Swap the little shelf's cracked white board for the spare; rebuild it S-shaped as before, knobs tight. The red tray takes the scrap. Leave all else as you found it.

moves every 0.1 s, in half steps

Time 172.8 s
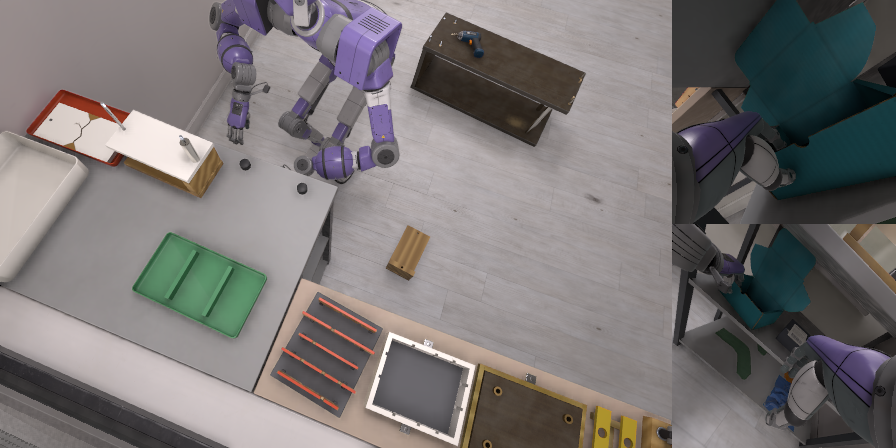C570 R422790447491600497473494404060t515509625i521584626m504584626r487585622e406747543 L466811363487587452521550584014t515468625i521439625m504439625r487435622e551763413

L502500499500494500500r500505500
L502500499500486500500r500505499
L500500500500480500500r500505499
L498502501500476500500t500498499
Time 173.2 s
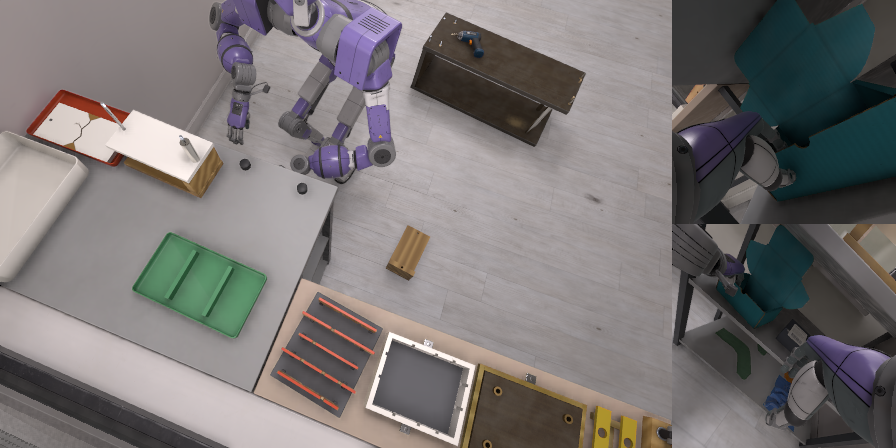C570 R422790447491600497473494404060t515509625i521584626m504584626r487585622e406747543 L466811363492587451513550586015t515469625i521439625m504439625r487438622e548764414

L499502498500472500500r501504499
L499500498500472500500
L499500498500472500500
L499500498499474498500r500502499
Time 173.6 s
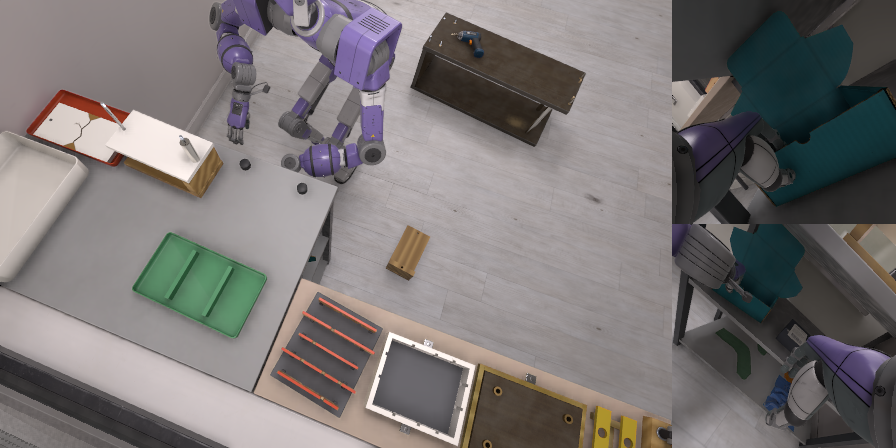C570 R422790447491600497473494404060t515509625i521584626m504584626r487585622e406747543 L467811363502587450496550587014t515467624i521439625m504439625r488441621e540768418

L499500498499476498500r500499500
L499500498500482500500t500503500i500497500m500497500r500495500e471504503
L500498500500490500500t500510500i500491500m500491500r500489500
Lt500517500i500487500m500487500r500486500
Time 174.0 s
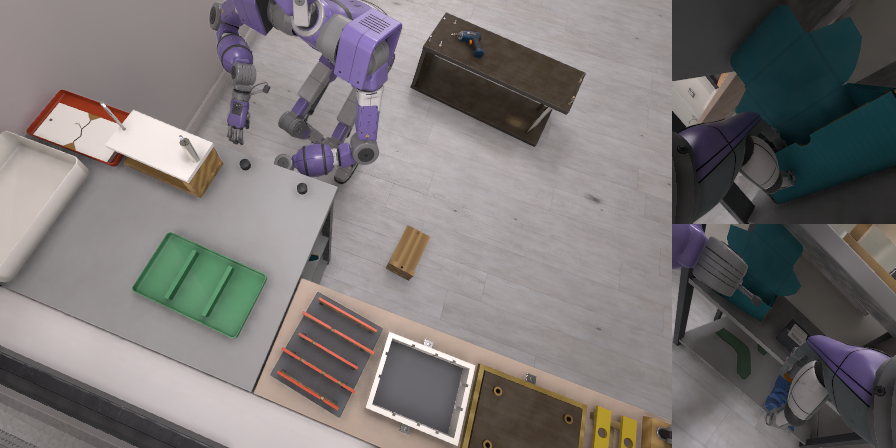C570 R422790447491600497473494404060t515509625i521584626m504584626r487585622e406747543 L467811362508587451487550586024t515472624i521434625m504434625r488434621e534769419

L500496500t500512500
L500492500t500506500
L502478499
L503462501
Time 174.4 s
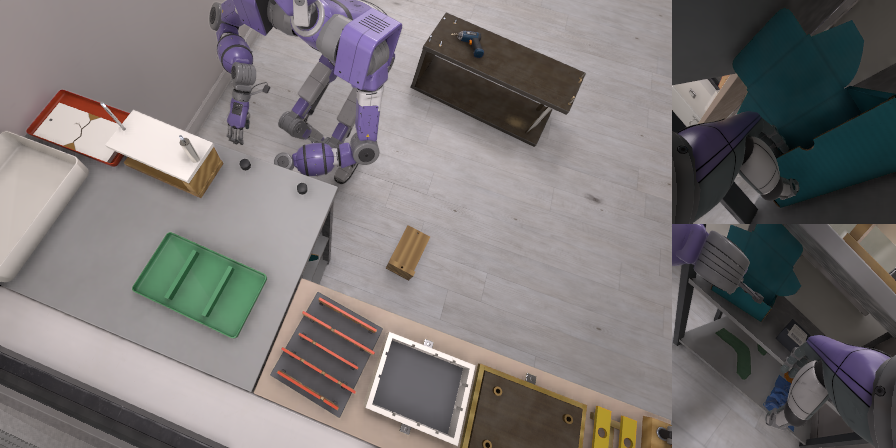C570 R422790447491600497473494404060t515509625i521584626m504584626r487585622e406747543 L467808362508587451487550586041t515481624i521426625m504426625r488425622e534769419

L503448507500502500500t500499500
L507444519502508499500
L521456543504518499500e556492495
L533478567506528498500e580488501
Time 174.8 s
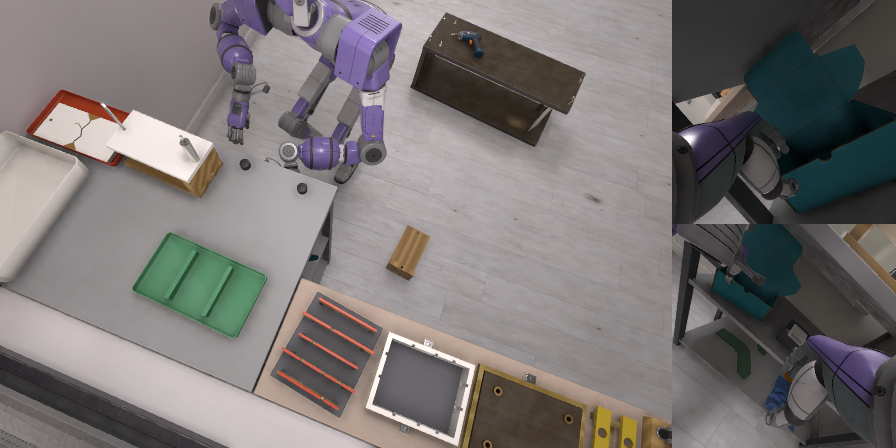C570 R422790447491600497473494404060t515509625i521584626m504584626r487585622e406747543 L470798368504587452495548587040t515481624i521426625m504426625r488425622e540768418

L541494578507534497500e594482508
L543496576508536499500e595474508
L549496565508536499500e596462499
L555494553508536499500e601448488
